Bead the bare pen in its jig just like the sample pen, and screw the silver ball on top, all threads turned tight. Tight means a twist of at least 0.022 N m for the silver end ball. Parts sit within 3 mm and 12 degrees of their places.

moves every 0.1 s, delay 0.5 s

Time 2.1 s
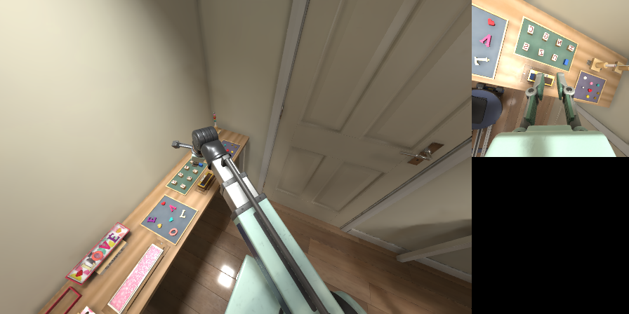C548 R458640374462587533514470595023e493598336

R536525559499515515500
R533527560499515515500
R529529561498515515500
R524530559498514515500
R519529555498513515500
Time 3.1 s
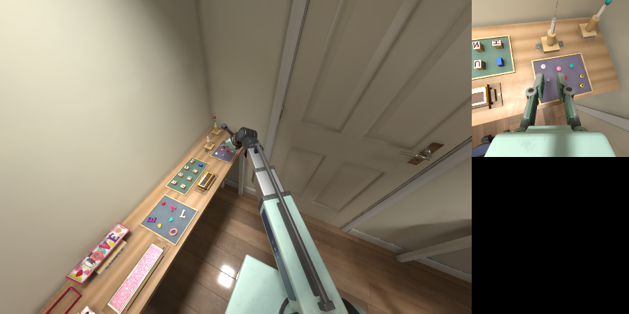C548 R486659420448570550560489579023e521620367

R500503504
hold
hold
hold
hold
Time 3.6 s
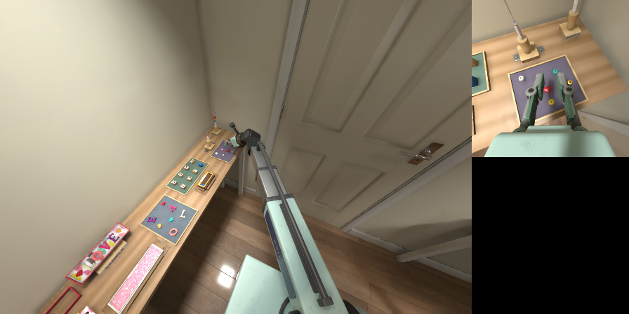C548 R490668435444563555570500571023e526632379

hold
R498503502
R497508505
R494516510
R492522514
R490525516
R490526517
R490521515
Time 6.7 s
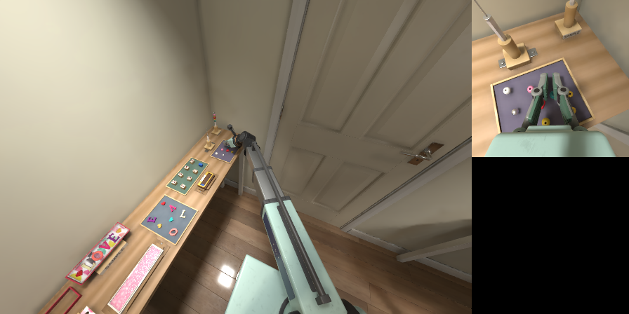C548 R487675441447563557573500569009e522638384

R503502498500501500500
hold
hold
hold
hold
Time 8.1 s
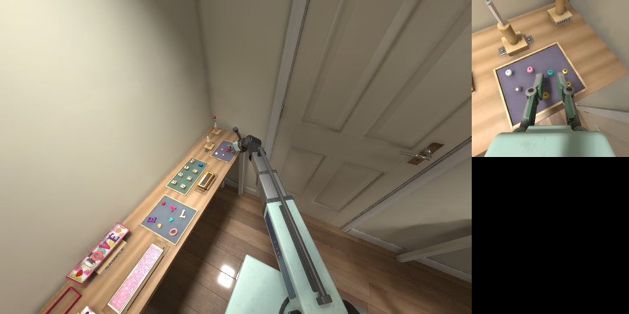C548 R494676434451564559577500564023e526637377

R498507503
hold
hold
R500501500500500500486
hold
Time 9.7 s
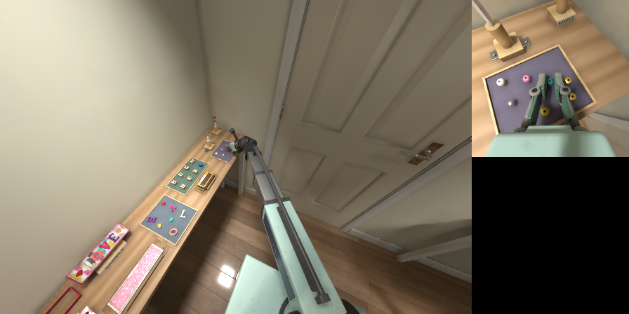C548 R490681440450563559577500564013e523643381

R485453495
R477446492
R469445490
R465445490
R461447491
R460450493
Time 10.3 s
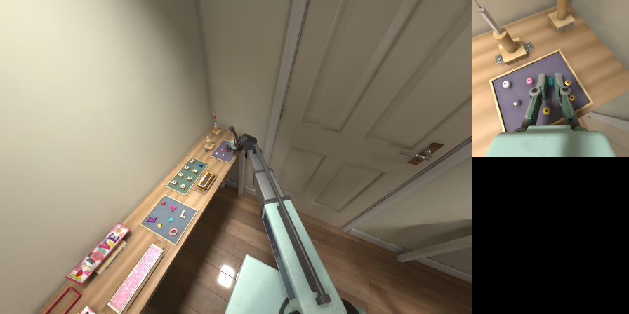C548 R489674439451564559577500564013e521634381

R460457497
R462465502
R468476507
R475486510
R484493509
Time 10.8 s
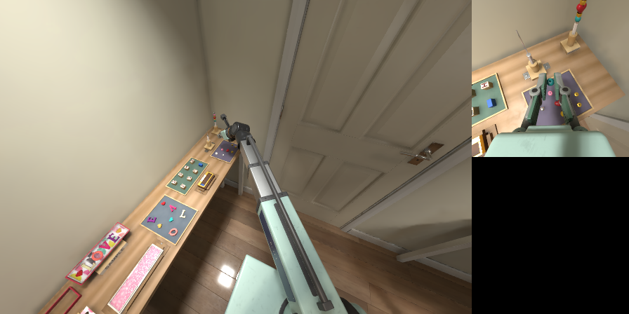C548 R477654436451564559577500564013e511619378

R491497507
hold
hold
hold
hold
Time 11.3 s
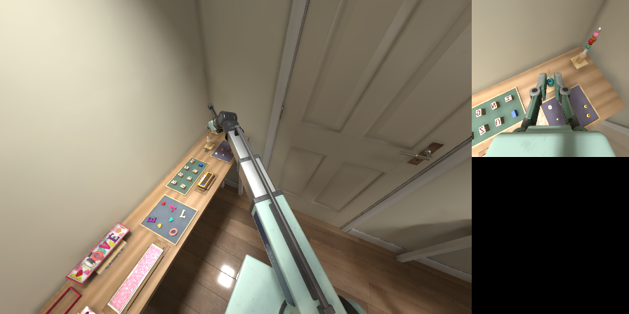C548 R462640437451564559577500564013e498606380

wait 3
R499501501
R498500502
R497500504
R496500505
R496500505
R496500505
R496501505
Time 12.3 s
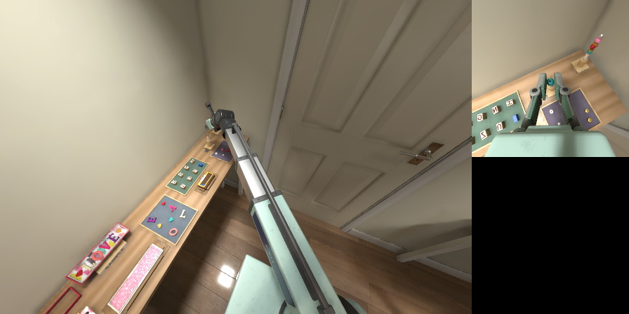C548 R460639439450563559577500564013e497606381

R496501505
R497502504
R498502502
R499503501
R499503501
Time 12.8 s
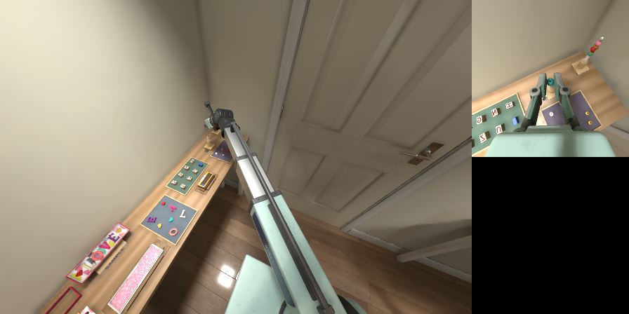C548 R459639440450563559577500564013e495606384

R500504500
R500504500
R500504500
R500504500
R500504500
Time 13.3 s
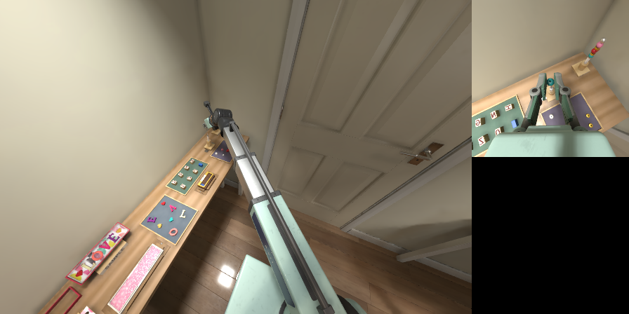C548 R458640442450563559577500564013e494607385

hold
hold
hold
hold
R500506500
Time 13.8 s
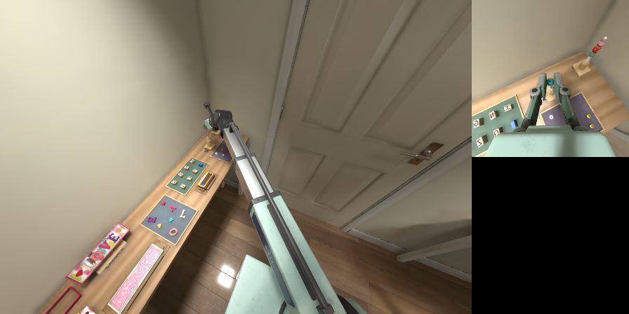C548 R458642442450563559577500564013e494609385

R500512500
R500521500
R500528500
R500531500
R500529500
R500523500
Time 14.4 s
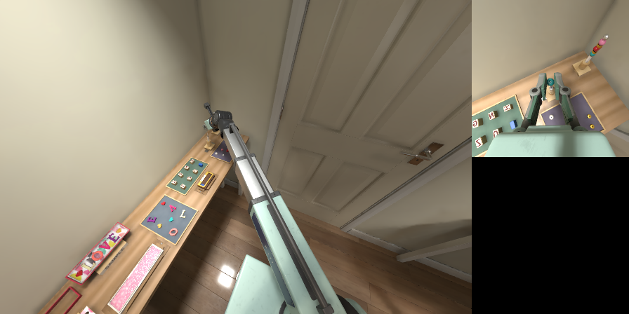C548 R458643442450563559577500564013e494610385

R500515500500500500511
hold
hold
hold
hold
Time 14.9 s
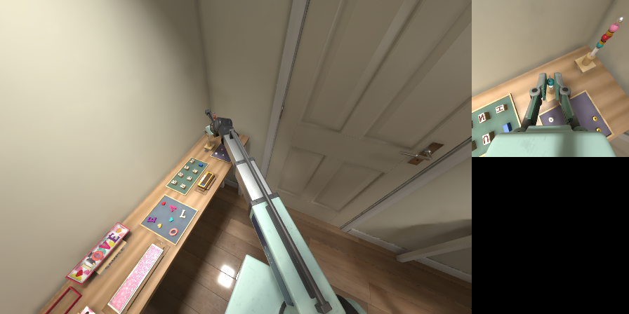C548 R458654442450563559577500564013e494620384

hold
R503500496
R508499491
R521499482500502500500
R534501475500504500497
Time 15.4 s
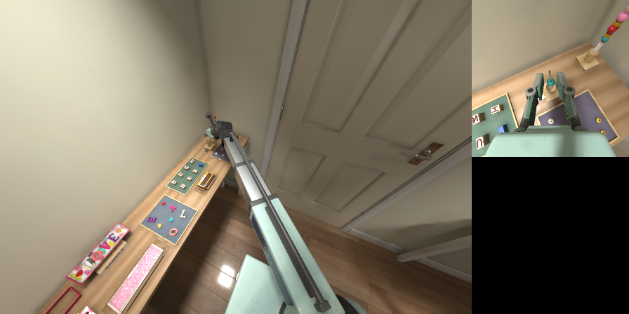C548 R458657442450563559577500564024e494622384

R549509477500507500500
R559517485500510500500
R563526496500513500500
R563530503500514500500
R557532508500513500500
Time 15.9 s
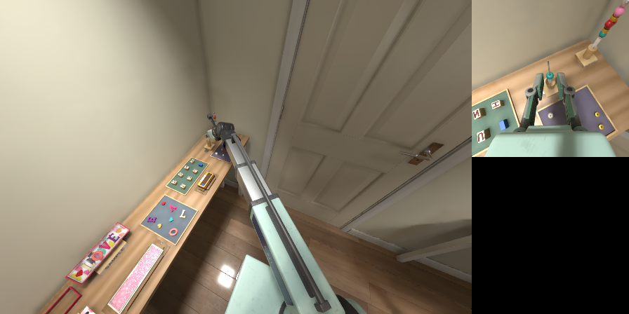C548 R463657437451563560578500563024e499622379

R550531511500511500500
R538528511500508500500
R527523510
R516516508500503499500
R509509505
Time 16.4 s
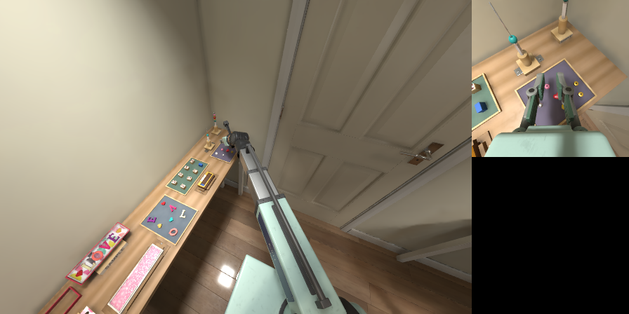C548 R488667435462563567587500549021e515630372

R503504503
hold
hold
hold
hold
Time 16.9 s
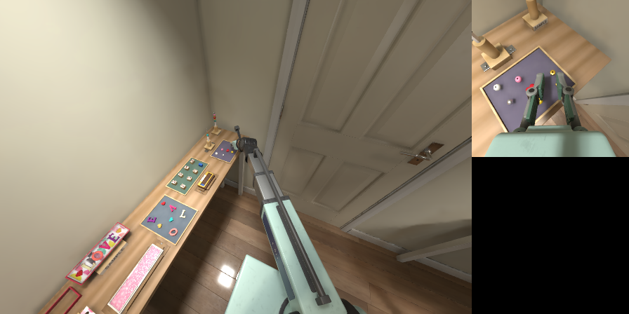C548 R499675438467563570591500542021e522637374

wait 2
R499503503
R497506507
R494510512
R492513516
R493513516
R494512513
R496508508
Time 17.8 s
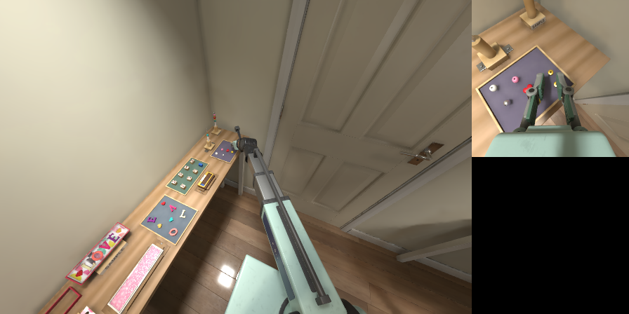C548 R499676439467563570591500542021e522638375

R498504505
hold
hold
R500500500500500500487
hold
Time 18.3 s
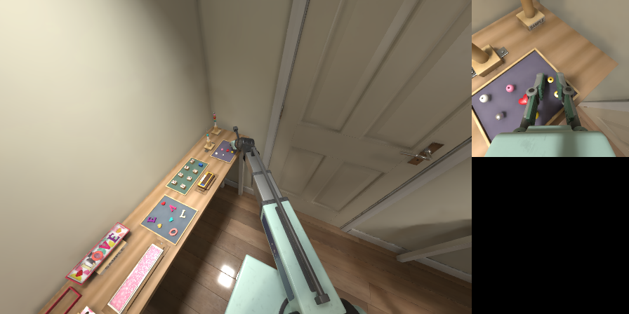C548 R496681445467563570591500542021e519642381

hold
hold
hold
R500500500500500500496
hold
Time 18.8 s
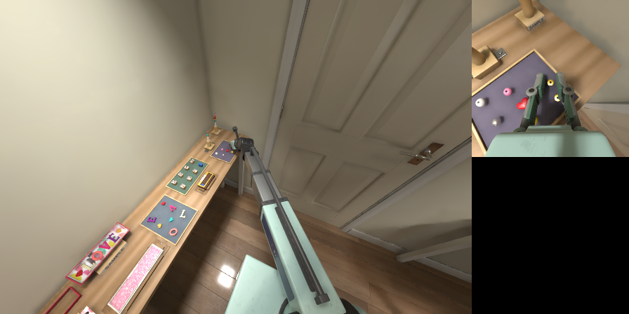C548 R496682446467563570591500542015e519643381

hold
R500496500
R499490500
R496476498500499500500
R490462495500498500500
R480451489500496500500
R471446485500495500500
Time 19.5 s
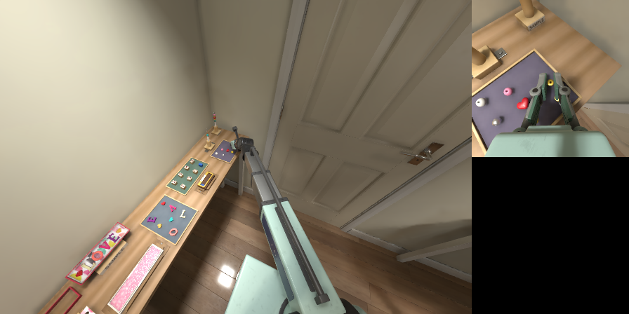C548 R496682445467563570591500542012e519643381

R463446481500494500500
R457447480501493501500
R454450481501492501500
R451453483500492501500
R452458489500493500500
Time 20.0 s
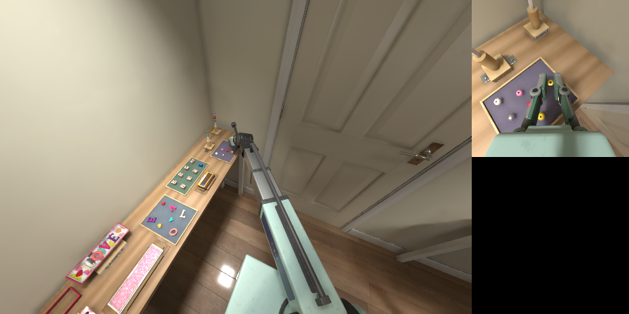C548 R492669443466563569590500545012e516630379

R454465495500495500500
R462475503500496500500
R471486509
R481493510
R490498507
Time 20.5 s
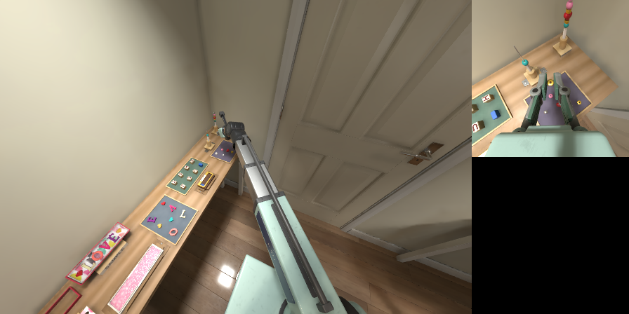C548 R474648436459563566585500553012e503612375

R496499504
hold
hold
hold
hold
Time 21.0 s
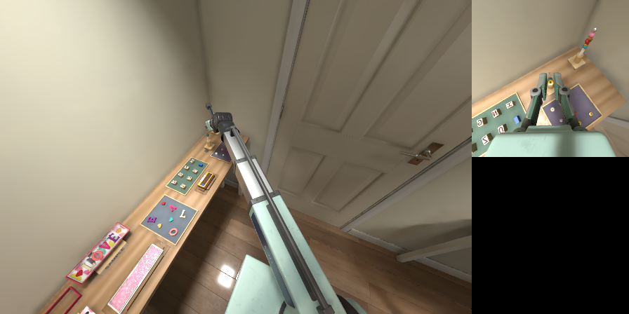C548 R460640438456563564582500557012e494607378

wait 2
R499500501
R498500502
R497500504
R497501505
R496501505
R496500505
R496500505
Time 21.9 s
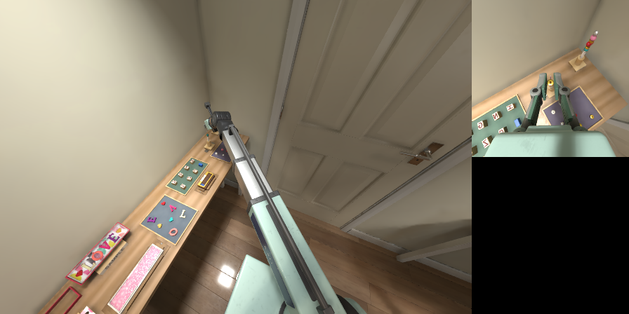C548 R460639439456563564582500557012e494606379

R496500505
R497502505
hold
R499503502
R500503501
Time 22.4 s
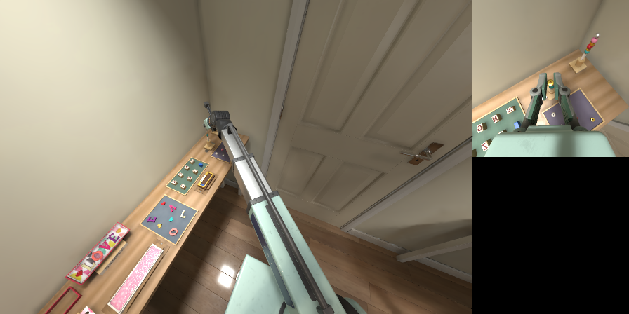C548 R458640441456563564582500557012e492607381

R500504500
R500504500
R500504500
R500504500
R500504500
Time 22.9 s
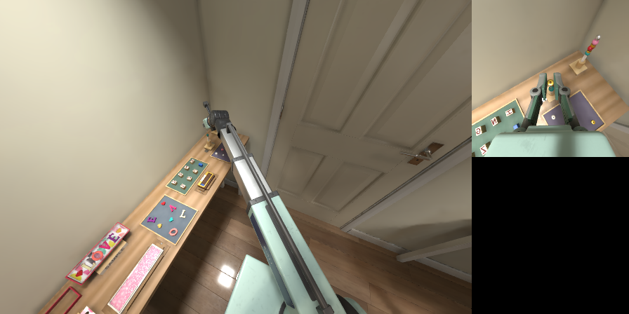C548 R457641442456563564582500557012e491607382

hold
hold
hold
hold
R500505500
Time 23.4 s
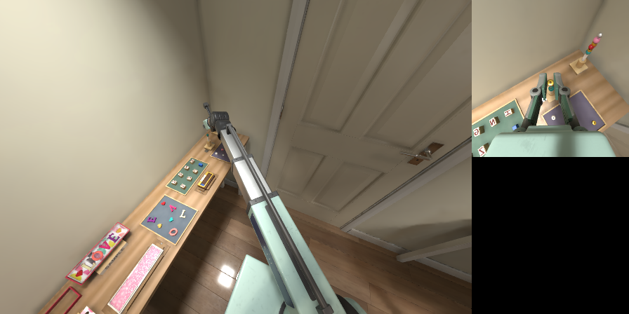C548 R457642442456563564582500557012e491609382

R500510500
R500517500
R500522500
R500524500
R500523500
R500518500
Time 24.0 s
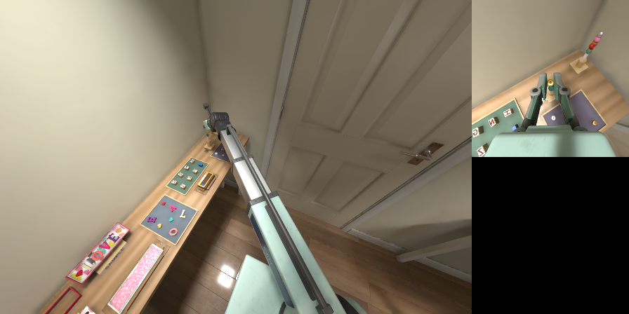C548 R457644442456563564582500557012e491610382

R500512500500500500510
hold
hold
hold
hold
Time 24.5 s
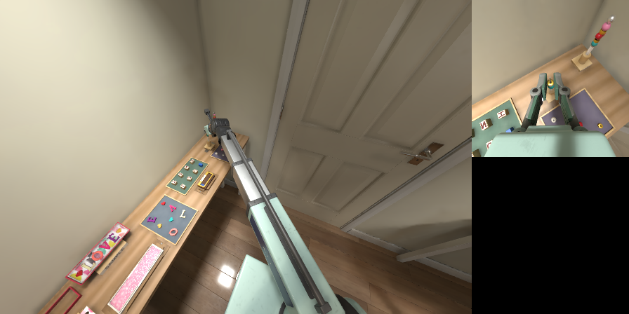C548 R457653442456563564582500557012e492618382

hold
hold
hold
R503499496
R507498490
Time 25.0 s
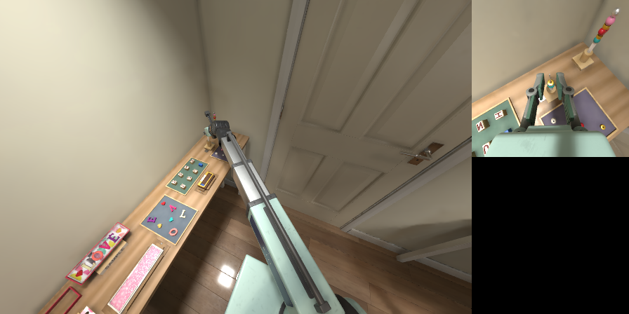C548 R457654442456563564582500557022e492619382

R518491481
R529485476499499498511
R538492482492497489500
R541505493484495478500
R536520501476492469500
R530528503472491465500
R525532501468489464500
R521534500467488464500
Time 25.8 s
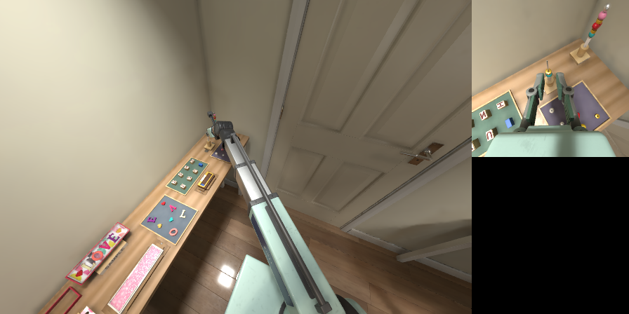C548 R464651436456564563582499557022e496617377

R520534499465487466500
R519534497465487469500
R517531497469489474500
R515527496474492480500
R511520497482495487500
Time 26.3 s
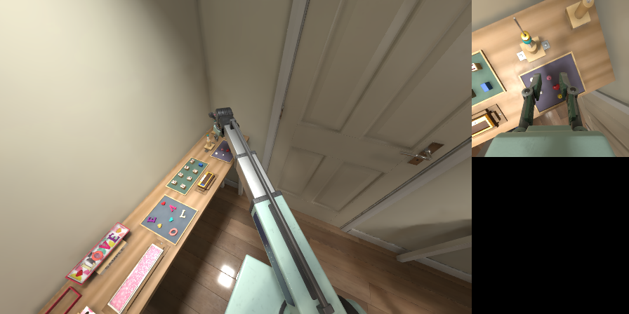C548 R478661435489596527569488571033e492609396

R507512498490497492500
R504506499
hold
hold
hold
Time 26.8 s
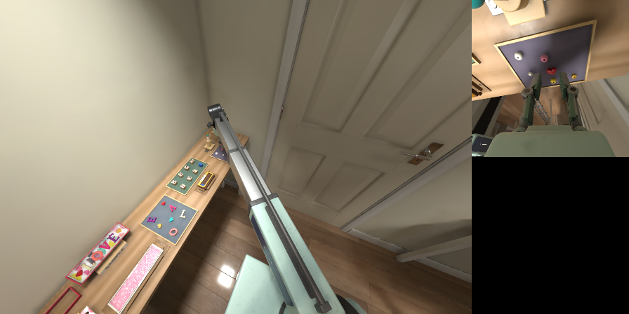C548 R485673434521597488556498583033e481619417

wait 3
R502505499
R503511498
R505517497
R506519497
R505516497
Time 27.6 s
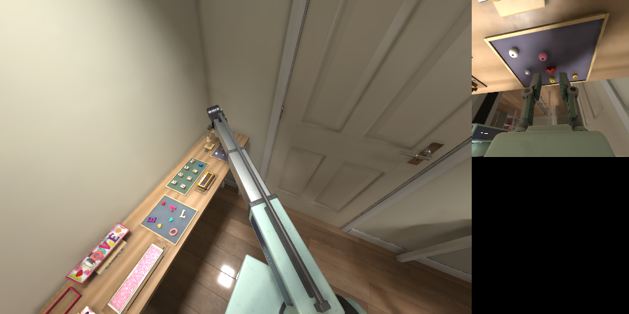C548 R486675434525596485554499584033e480621419

R503511498
hold
hold
hold
R500500500499500500484
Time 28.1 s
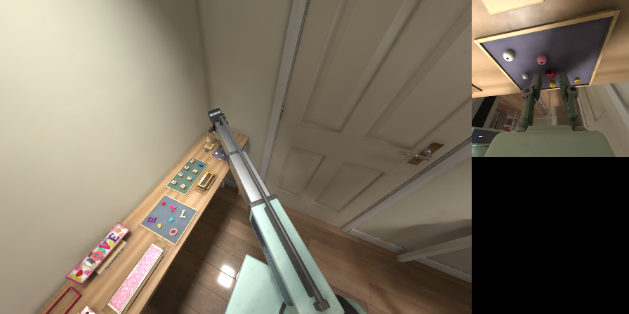C548 R487680433525596485554499584033e481625418

hold
hold
hold
hold
hold
R500500500500500500494
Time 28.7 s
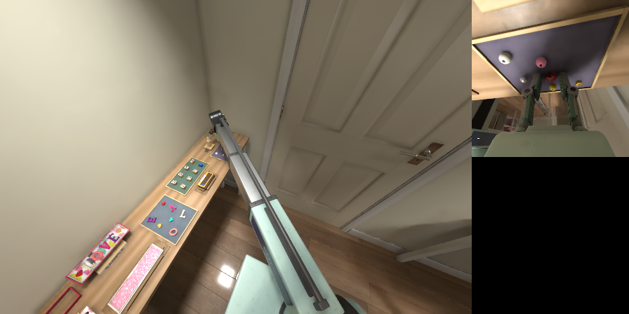C548 R488682432525596484554500584033e482627418

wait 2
R500496500
R499490500501500502500
R496477501504500511500
R493465503507499521500
R488458504510499531500
R484456505513499538500
R481458506514500541500
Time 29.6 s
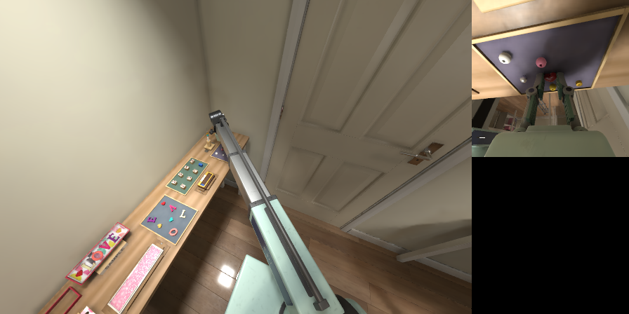C548 R488681432525596484554500584022e482626418

R479459507515500543500
R478461507516500544500
R477462508517500544500
R476463508517500544500
R474463509518500543500
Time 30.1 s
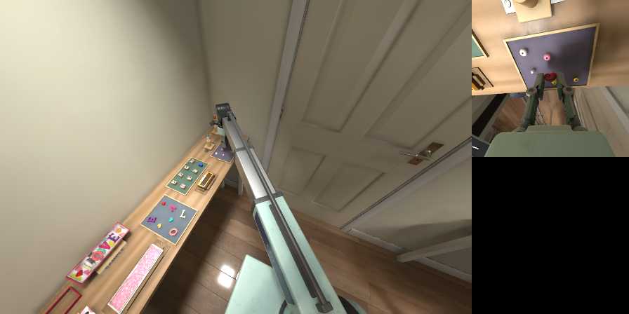C548 R484669434496600494552508585022e494614413

R472464510517501541500
R470466511516501538500
R470475510513502531500
R473485510510502524500
R480493507507501515500
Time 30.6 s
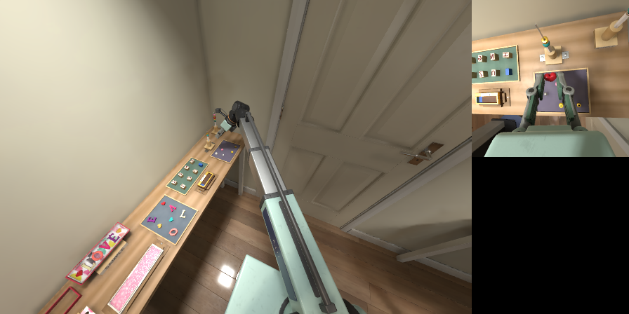C548 R475653436440579514544518588022e514610404

R488499504504500509500
R494500502
hold
hold
hold
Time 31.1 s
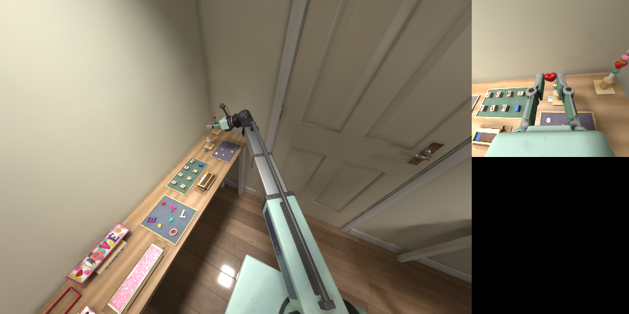C548 R462640441410534528536518592022e517622400

hold
hold
hold
R500501500
R500503500
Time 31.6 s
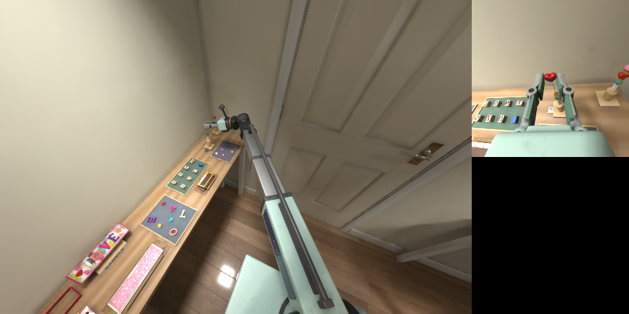C548 R460640442409529529534518592022e517624401

R500504500
R500505500
R500504500
R500504500
R500504499
R500504499
R500504500
R500504500
R500504500
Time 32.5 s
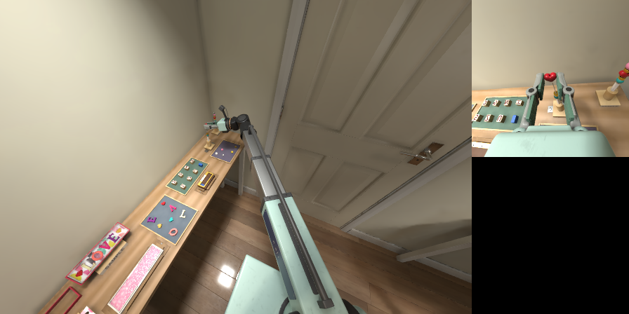C548 R460642442409529529534518592022e517626401

R500504500
R500504500
hold
hold
hold
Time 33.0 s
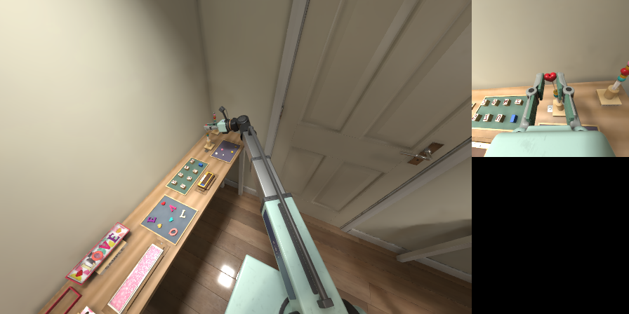C548 R460643441409529529535518592022e517627401

hold
R500506500
R500512500
R500521500
R500525500
R500522500
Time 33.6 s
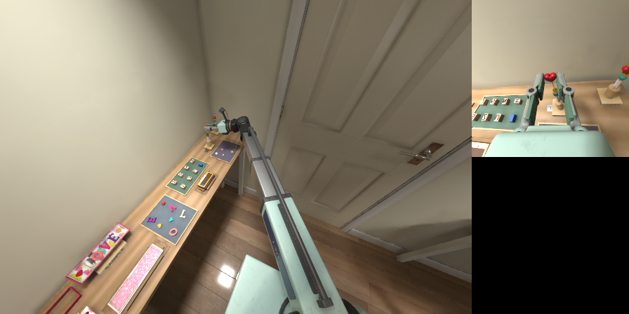C548 R460645441409529529535518592022e517628401

R500515500500500500511
R500508500
hold
hold
hold
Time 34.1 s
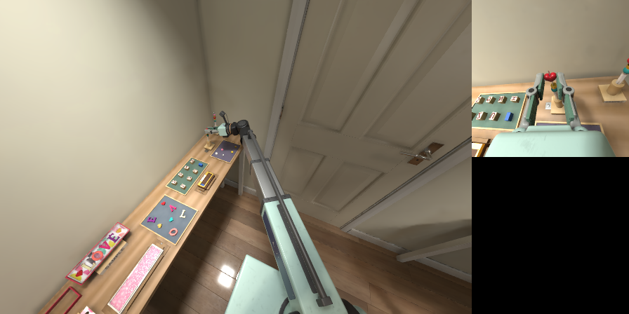C548 R460651441409528529534518592022e517633401

hold
R504500499
R510499496500501499500
R523499492500503497500
R536501488499505494488
R549507487498509490500
R556513488498512487500
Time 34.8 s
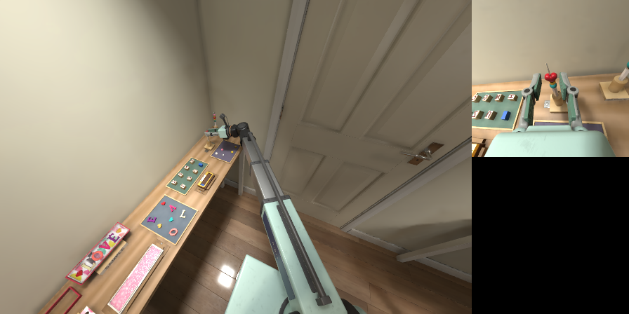C548 R460654441409528529534518592033e517636401

R559519489497514484500
R560523490497516482500
R558527492497516481500
R555529494498516482500
R549530498498514485500
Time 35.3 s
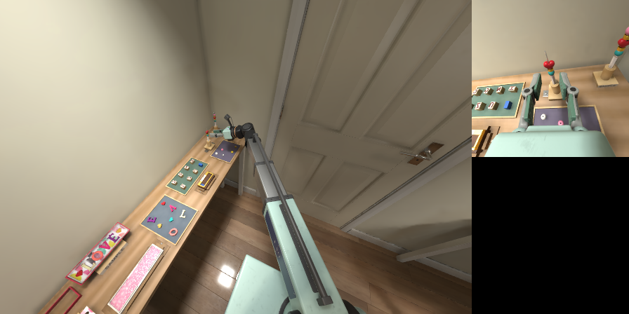C548 R470655438412534533540516590031e524634395

R541529500498511488500
R530526503499508491500
R521523504499506493500
R512516504
R506510503
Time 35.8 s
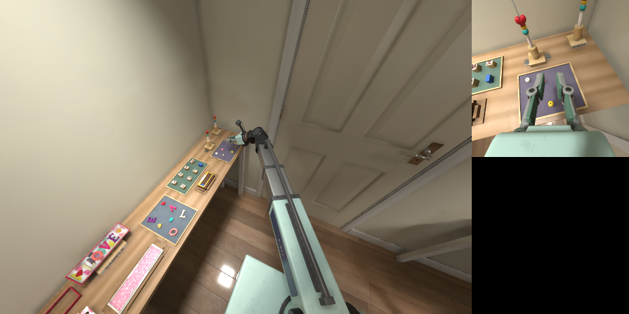C548 R494664434431554548561508579021e536632382

hold
hold
hold
hold
hold
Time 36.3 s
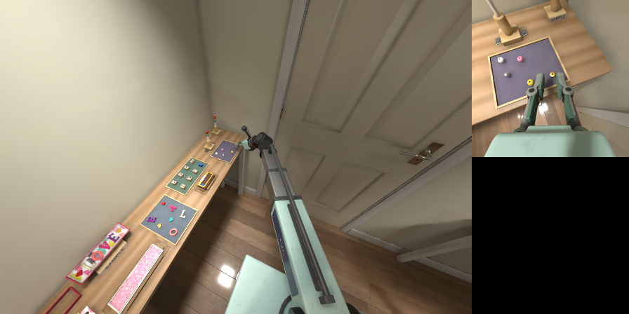C548 R507675435445563555571500571021e540637379

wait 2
R497502502
R494506505
R490511509
R488514511
R489514511
R490512509
R494507506
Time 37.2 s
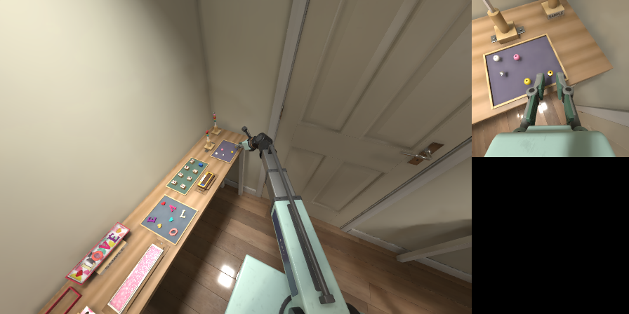C548 R506676436445564555571500571021e539638380

R496504504
hold
hold
R500500500500500500487
R500500500
